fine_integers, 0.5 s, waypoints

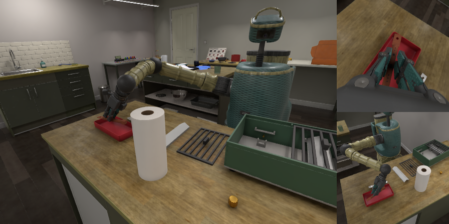R 840 -507 85, 17 -59 -79, -96 -27 0, 17. Camera 1271 288 453, -69 -60 -39, -64 76 -4
84032,-50726,8453,21137,-16048,7230,1729

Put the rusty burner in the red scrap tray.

83802,-50098,7682,21143,-16052,7225,0
